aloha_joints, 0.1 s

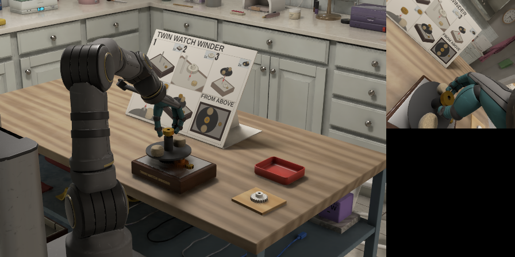R joints -69 10 -37 103 -25 43 57, 469 211 125, -2 1 -100, 99 -16 -2, 32, tips 13 17 105, 20 62 105, 6 61 105. Torso joints 475. Base. Camera -614 -857 732, 69 62 -37, 67 -74 0
[-1.200, 0.183, -0.650, 1.805, -0.434, 0.757, 1.003, 0.40, 0.013, 0.017, 0.105, 0.020, 0.062, 0.105, 0.006, 0.061, 0.105, 0.475, 0.000, 0.000, 0.000]

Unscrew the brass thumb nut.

[-1.261, 0.438, -0.723, 1.534, -0.383, 1.171, 1.520, 0.40, 0.013, 0.017, 0.105, 0.020, 0.061, 0.105, 0.006, 0.061, 0.105, 0.475, 0.000, 0.000, 0.000]
